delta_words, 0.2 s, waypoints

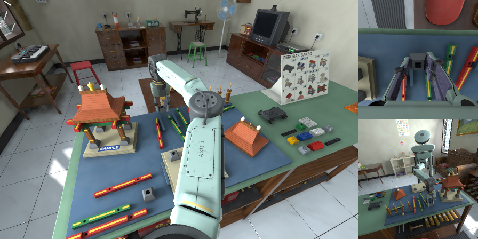R -95 493 657, -1 100 1, 94 0 35, 37. Base. Camera 567, 0 66 75, 100 0 0

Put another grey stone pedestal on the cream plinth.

R right 24 up 12 near 36 tipaway 0 close 36 B500500500
